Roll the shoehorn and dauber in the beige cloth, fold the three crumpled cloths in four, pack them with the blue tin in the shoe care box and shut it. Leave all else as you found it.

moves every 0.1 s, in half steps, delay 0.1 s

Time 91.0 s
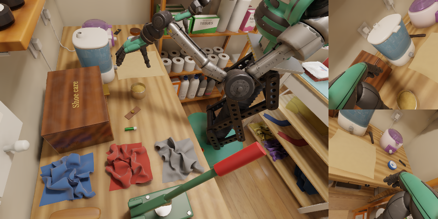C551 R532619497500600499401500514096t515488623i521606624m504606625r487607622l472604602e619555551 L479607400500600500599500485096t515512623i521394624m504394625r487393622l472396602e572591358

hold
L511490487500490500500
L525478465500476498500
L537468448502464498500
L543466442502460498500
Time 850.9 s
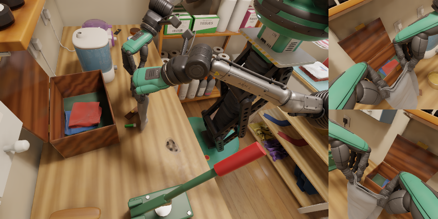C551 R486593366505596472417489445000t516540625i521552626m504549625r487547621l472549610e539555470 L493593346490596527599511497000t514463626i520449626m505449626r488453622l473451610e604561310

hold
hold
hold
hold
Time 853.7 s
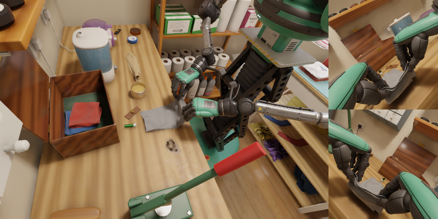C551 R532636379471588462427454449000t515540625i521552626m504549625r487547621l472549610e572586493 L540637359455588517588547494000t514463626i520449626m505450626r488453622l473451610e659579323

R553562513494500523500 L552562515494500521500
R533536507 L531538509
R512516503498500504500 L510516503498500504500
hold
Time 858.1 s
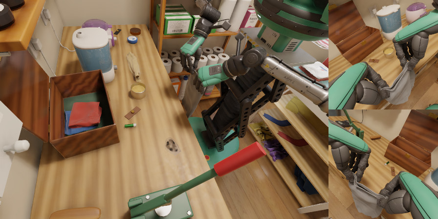C551 R541608396521595477416505445000t516541625i521552626m504549625r487547621l472549610e558567507 L549609376506595531600495497000t514462626i520449626m505449626r488453622l473451610e635564304

R488542499 L489540495
R478544498500502502500 L479542492500500502500
R467530495499502506500 L469530491499500506500
R461522494499502508500 L463522489497500508500
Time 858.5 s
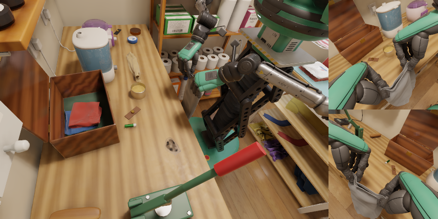C551 R538614395520595476416504446000t516541625i521552626m504549625r487547621l472549610e559569506 L545615375505595531600496497000t514462626i520449626m505450626r488453622l473451610e635567306

R461522494499500508500 L463520488497500508500
R461520492499500508500 L461518488497500508500
R459516492497500508500 L460516486497500508500
R457514492497502508500 L458512486497500508500
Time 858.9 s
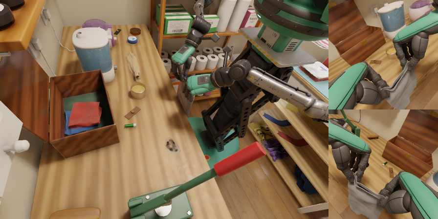C551 R530618393515596475416499445000t516541625i521552626m504549625r487547621l472549610e558570503 L538619373500596529600501497000t514462626i520449626m505450626r488453622l473451610e632570308

R459514494499502508500 L461510488499500508500
R472510497 L473508491499500506500
hold
hold
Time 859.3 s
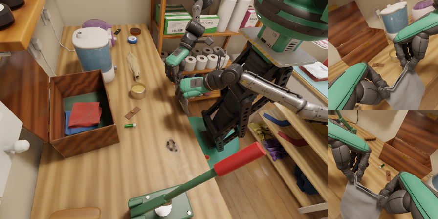C551 R525620392512596474416496445000t516541625i521552626m504549625r487547621l472549610e557571502 L532620372497596528600504497000t514462626i520449626m505450626r488453622l473451610e630571310

hold
hold
hold
hold
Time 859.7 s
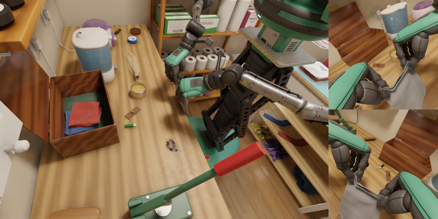C551 R525620392512596474416496446000t516541625i521552626m504549625r487547621l472549610e557571502 L532620372496596528600505497000t514462626i520449626m505450626r488453622l473451610e630571310

hold
R482508498498500502500 L483506494498500502500
R465514495498500504500e491498491 L469512489498500504500
R455516492499502506500e489498485 L458516486499500506500
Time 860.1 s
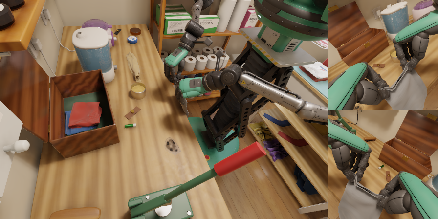C551 R522621391511596473417494445000t516541625i521552626m504549625r487547621l472549610e557571501 L530621371495596528600506497000t514462626i520449626m505450626r488453622l473451610e628572310

R455518492501502506500 L456518486499500506500
R457518492501502506500 L456518486499500506500
R457520492499500506500 L459518488499500506500
R457520492499500506500 L460518486497500506500
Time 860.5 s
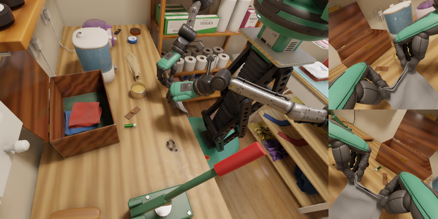C551 R514624389508596473417491446000t516541625i521552626m504549625r487547621l472549610e555571497 L521625369492596528600509497000t514462626i520449626m505450626r488453622l473451610e624574313

R457520494499502506500 L458518486497500506500
R459520494 L458518486
R459520494500502504500 L461518488498500504500
R459520494500500504500 L463518488
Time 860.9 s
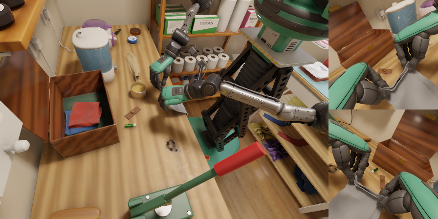C551 R506628387505596472417489446000t516541625i521552626m504549625r487547621l472549610e554572493 L513628366490596526599512497000t514462626i520449626m505450626r488453622l473451610e619576316

R465516495 L469516489
R490504501 L492502497
R517492510502502498500 L520492504500500500500
R546488518 L547486512500500498500
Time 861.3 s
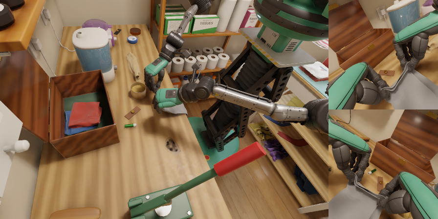C551 R504629386505596472417488446000t516541625i521552626m504549625r487547621l472549610e553572491 L511629366489596526599512497000t514462626i520449626m505450626r488453622l473451610e618576316

R560490520502502496500e513500535 L562490514502500496500
R567500524501500494500 L566498516501500494500
R562508522503500494500 L566506518501500492500
R558518521502500498500 L560514516500500498500
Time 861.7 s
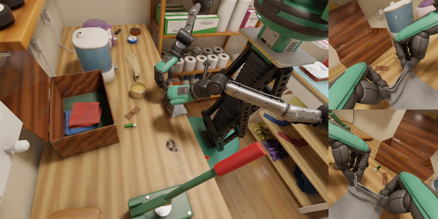C551 R516628389508596473416492446000t516541625i521552626m504549625r487547621l472549610e556572498 L524628369493596528600508497000t514462626i520449626m505450626r488453622l473451610e626575314

R552520519500500504500 L553520513498500504500
R536516515 L535516509
hold
R500504504500502500500 L502502498
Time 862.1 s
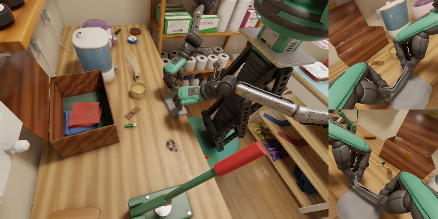C551 R524630392507596473417490445000t516541625i521552626m504549625r487547621l472549610e560574501 L531631372491596527599510497000t514462626i520449626m505450626r488453622l473451610e632576313

hold
hold
hold
hold
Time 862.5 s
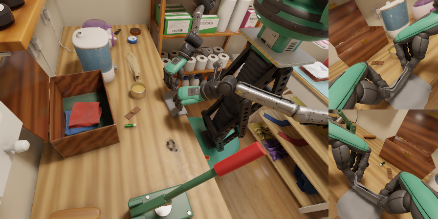C551 R524630392507596472416490446000t516541625i521552626m504549625r487547621l472549610e561575501 L531631371491596527599510497000t514462626i520449626m505450626r488453622l473451610e632576313

hold
R474492497 L475492490e480494498
R447486489 L448484483e460494500
R422486481500500502500 L423484477498500502500e444498507
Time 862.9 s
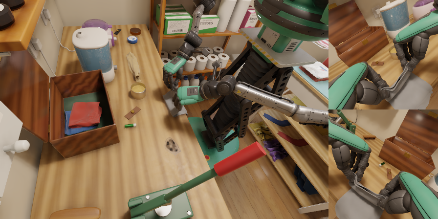C551 R520628390507596472417490446000t516541625i521552626m504549625r487547621l472549610e558573499 L527629370491596527599510497000t514462626i520449626m505450626r488453622l473451610e628575313

R412496480500500504500 L413494474498500504500
R408502481499500506500 L411500474499500506500
R414506482499502506500 L417504476499500506500
R436506486 L438504482
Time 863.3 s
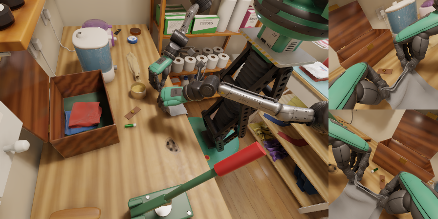C551 R503628386504596472417488446000t516541625i521552626m504549625r487547621l472549610e553571491 L510629366489596527599512497000t514462626i520449626m505450626r488453622l473451610e617575316

R459504492 L460502486
R472504497 L475502490
R478502500e489490491 L481502494
R501498506502500500500 L502498500500500500500
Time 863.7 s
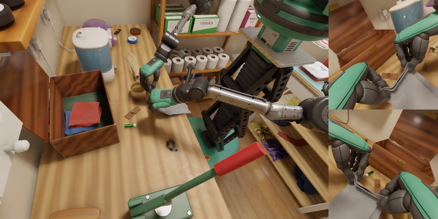C551 R496629384504596471417487446000t516541625i521552626m504549625r487547621l472549610e550570487 L504629364488596526599513497000t514462626i520449626m505450626r488453622l473451610e612575318

R525494512502500498500 L527492505500500498500
R552492519502502496500 L551490511500500496500
R567494524502502496500 L568494518499500494500
R575502525503500494500 L576500521501500494500
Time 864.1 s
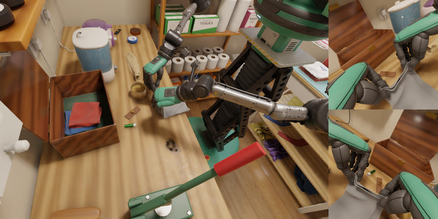C551 R505627386506596472416489446000t516541625i521552626m504549625r487547621l472549610e552571492 L512628366491596527599510497000t514462626i520449626m505450626r488453622l473451610e618575316

R575510525503500494500 L578508521501500494500
R573516525502500498500 L574516519500500498500
R566520522498502502500 L568520516498500502500
R542516516498502504500 L543516510498500504500
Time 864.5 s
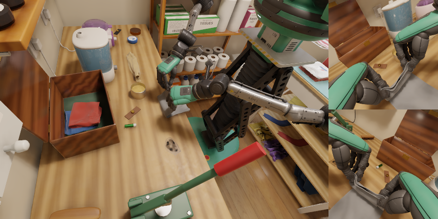C551 R520629390508596473416491446000t516541625i521552626m504549625r487547621l472549610e559574499 L527630370492596527600509497000t514462626i520449626m505450626r488453622l473451610e628575313

R517508508 L518506504
hold
hold
hold
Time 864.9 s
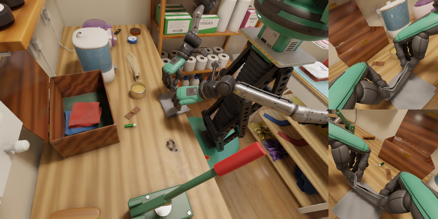C551 R522630391506596472416490446000t516541625i521552626m504549625r487547621l472549610e560574500 L529631371491596527599510497000t514462626i520449626m505450626r488453622l473451610e631576313

hold
R511516511497498514500e515506513 L511516507495500515500
R522530518493498527500 L524530516493498527500
R532542523491498533500 L534540523489498535500
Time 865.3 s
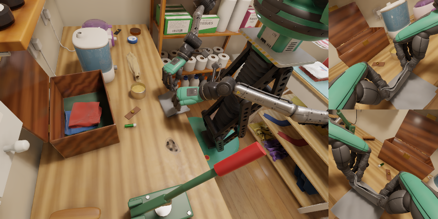C551 R523633392499595470418482446000t516541625i521552626m504549625r487547621l472549610e563576502 L531634372484595525598517497000t514462626i520449626m505450626r488453622l473451610e635578316

R534542523489498535500 L536538523489498535500
R534542521491498533500 L536542521489498533500
R534542519491498531500 L534542517491498531500
R528536515492498525500 L527536513492498525500
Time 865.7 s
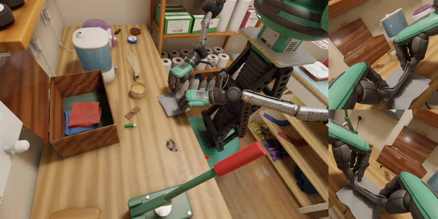C551 R529640396479591464425461446000t516540625i521552626m504549625r487547621l472549610e578583506 L537641376462591518592539497000t514462626i520449626m505450626r488453622l473451610e651585329

R523528512494498519500 L523528508494500517500
R515516505 L514516503e525508534
L506506499498500504500e509502511
L500502498
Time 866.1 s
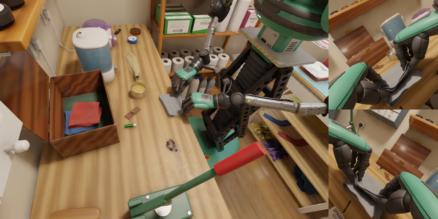C551 R532644397471588461429454447000t516540625i521552626m504549625r487547621l472549610e585586506 L540645377455588516589546496000t514462626i520449626m505450626r488453622l473451610e657588337

hold
hold
R500500502
R500500502502500498500t503527488i499483493m501494497r500501500l500501500 L500498500500500498500t504470487i499517493m499507496r500499500l499499500
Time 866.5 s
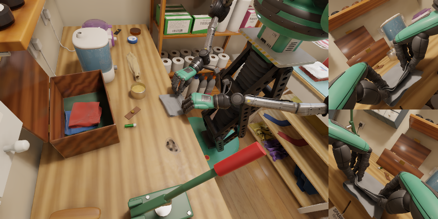C551 R532644397472588462429454447000t516540625i521552626m504549625r487547621l472549610e585586506 L540645377455588516588546496000t514462626i520449626m505450626r488453622l473451610e657588337

R500500502502500496500t501514494i500494497m500501499r500506501l500505500 L500498500501500494500t502483493i500505498m499500498r499494500l498493501
R500500502503500492500t500499499i501506500m500508500r500508500l500511500 L500498498503500492500t501498497i500495499m499493499r500489500l499489500
R500500502503500490500t500493499i502509500m500511500r500512501 L500500498503500490500t500504499i499489501m500491500r500492500l500489500
R500498502503500490500t499491500i501507499m500510500r500508500l498509500 L502500500503500490500t500506499i500487500m500491500r500492500
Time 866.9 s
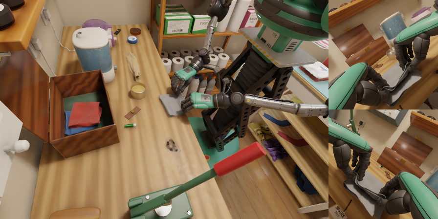C551 R532644397476590463427458446002t516540624i521557626m504556625r487555622l473558609e583585506 L540645377459590517591542497002t515462624i521445626m504444625r488444622l472442610e655587333

R502498502503500490500m500505501r500506500l500505500 L502498502503500490500i500492499m500495501l501495499
R502498502503500490500t500495500m500503500r500504499l500504500 L502498500503500490500t500504500i500498499m500497500r500495500l501496499
R502500504505500487500t500493500i500506500m500506500r500508500l500508500 L502500500505500487500t500507500i500496499m500493500r500492500l500492500
R502500504504500484500l500507500 L506500499504500484500i500496500m500494500r500493500l500493500
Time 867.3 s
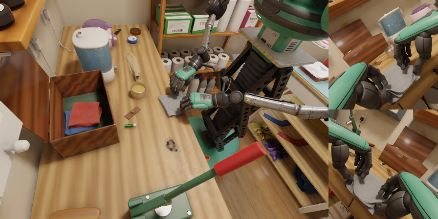C551 R532644398482592465424465446017t515531624i521563625m504563625r487563621l472565610e579583507 L541645377466592519594535498017t515469624i521436625m504437625r487437622l473435609e651585328

R504500504504500482500 L506500499504500482500
R504500504504500484500t500496500i500503500m500503500r500503500l501503500 L506500499504500484500t500504500i500497500m500497500r500496500l500496500
R507500505505500487500t500492500i500507500m500508500r500508500l500508500 L508502499505500485500t500508500i500492500m500493500r500492500l500492500
R509502505505500487500 L510500501505500487500i500493500m500493500
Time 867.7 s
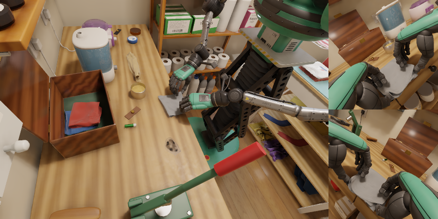C551 R534645399493595468420475445030t515524624i521569626m504569625r487570622l473572610e575580508 L542645377477595522597524499030t515476624i521431625m504431625r487430622l472428609e647583323

R507500505505500487500 L508500499505500487500
R511502507505500487500t500497500i500503500m500502500r500502500e482486504 L514502501503500488500t501503500i500497500m500497500r500497500l500497500
R519502510503500490500t500497500i500503500m500502500r500502500l500502500e489488509 L522502502503500490500t501502500m500498500
R525502514501500492500t500497500i500503500m500503500r500503500l500503500 L530502503t500503500i500497500m500497500r500497500l500497500
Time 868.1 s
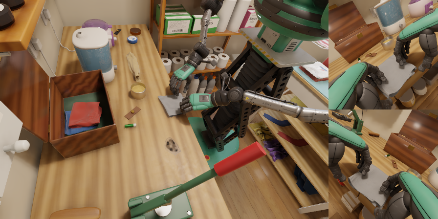C551 R536645400501596471419484444041t515519624i521575626m504575625r487576622l472577610e572578508 L545646377484596524599516499042t515481624i521425625m504425625r487424622l472422609e646580320

R528500517 L530500503502500496500r500498500
R519484514 L524484500l500499500
R509464509502500498500 L512464497502500496500
R490458501502500496500 L493458493e485478473
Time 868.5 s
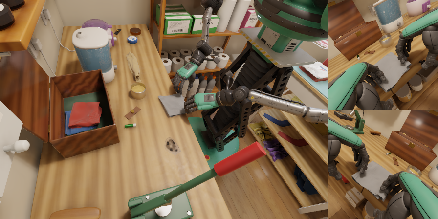C551 R541642403503596471418486444046t515517624i521577626m504578625r487578622l472580610e573576512 L551643377486596525599514500046t515484624i521423625m504423625r487422622l472420609e649578318

R467470493502500496500 L469470487502500496500
R451484489 L454484482
R447490487502500498500 L448488483
R459490490 L460490486500500498500
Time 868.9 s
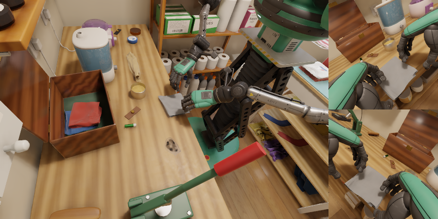C551 R533638402505596472418488444046t515517624i521577626m504578625r487578622l472580610e568574510 L543638374488596526599512500046t515484624i521423625m504422625r487422622l472420609e642576315

R479494494500500498500
L496498498
hold
hold
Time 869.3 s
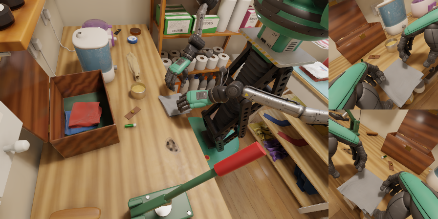C551 R530637401506596472418489444046t515517624i521577626m504578625r487578622l472580610e566574509 L540638374489596526599511500046t515484624i521423625m504422625r487422622l472420609e640577314

hold
hold
L503496490497502506500t500506500i500494500m500494500r500494500l500494500
R500498498t500503500i500497500m500497500r500497500l500498500 L506494477491504513500t500509500i500491500m500491500r500491500l500491500
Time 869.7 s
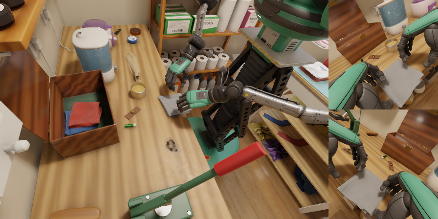C551 R530637401506596472418489444046t515517624i521577626m504578625r487578622l472580610e566574509 L540638373488596525599513499048t515485624i521421625m504421625r487421622l472419609e640576314

R496498484506502503500t500505500i500495500m500495500r500495500l500496500 L507492471489504515500
R493500469515504505500i500495500r500495500 L505492471488504517500
R490500459518504504500t501502500i500498500m500499500r500496500l500496500 L507492471488504517500
R488500457518504504500t501510499i499494499m500498500e476516440 L505492471488504517500
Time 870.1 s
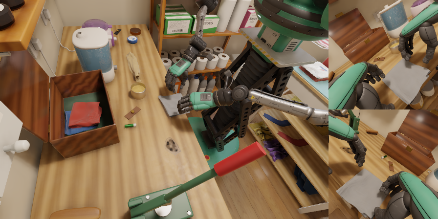C551 R529637396503598480417491445036t515521624i521572626m504573625r487573622l472576609e564576502 L541636367477596518597524495063t515492624i521414625m504414625r487413622l472411609e646574313

R488500459519506506500t501500500i500498500m500499500e478512438 L505492471489504515500
R490500459519506506500t500507499i500495499m500497500 L505494473489502515500
R490500459517506506500t499496501i500502500m500499500 L504496484
R490504461516504504500
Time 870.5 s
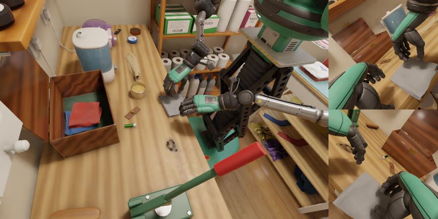C551 R526638388499600492415495447028t515526624i521568625m504571625r487572622l472574609e560579489 L542635362469594512594533491063t515492624i521414625m504414625r487413622l472411609e651572313

R493522467514504503500t500496501
R494538474510504499500
R499538486
R500526496 L500498500500502500500
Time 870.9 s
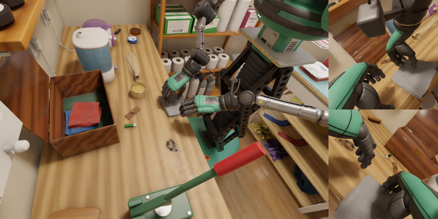C551 R525644383499600499414499449033t515522625i521571625m504571625r487572622l472574609e560581480 L542635362469594512594533491063t515492624i521414625m504414625r487413622l472411609e651572313

R500516500
R500514502
R500514500
R500516500
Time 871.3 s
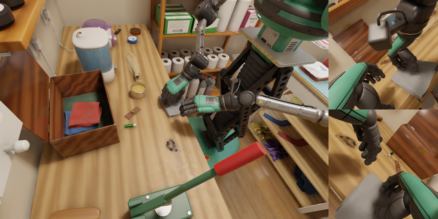C551 R525647383499600499414499449033t515522625i521571625m504571625r487572622l472574609e561582479 L542635362469594512594533491063t515492624i521414625m504414625r487413622l472411609e650572312

hold
R502504500500502500500 L500500500
R502500502500504500500
R504500504500506500500
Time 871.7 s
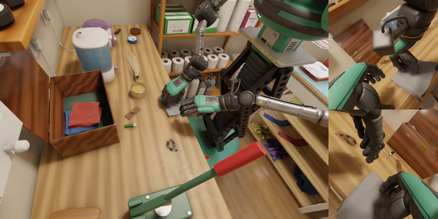C551 R525648383499600499413499450033t515522624i521571625m504571625r487572622l472574609e562582479 L542635362469594512594533491063t515492624i521414625m504414625r487413622l472411609e650572312

R506500503500508500500
R506500503500510500500
R506500501500510500500
R506500501500508500500
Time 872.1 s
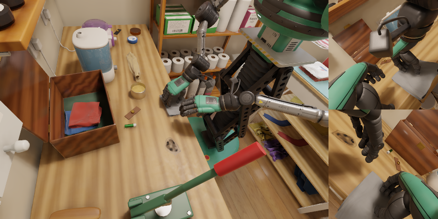C551 R526648384499600499410499455033t515523624i521571625m504571625r487572622l472574609e563583478 L542635362469594512594533491063t515492624i521414625m504414625r487413622l472411609e650572312

R506500501500508502500
R506500503500508500500
R504500502500506500500
R500498502
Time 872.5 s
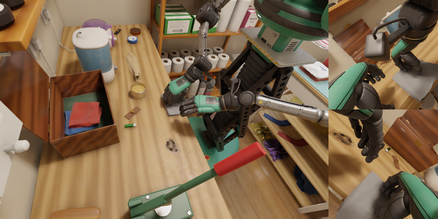C551 R528648384499600499408499460033t515523624i521571625m504571625r487572622l472574610e564584478 L542635362469594512594533491063t515492624i521414625m504414625r487413622l472411609e650572312

R500488500500500502500e490494505
R500474500500498502500
R500466500498496502500
R500466500498498502500
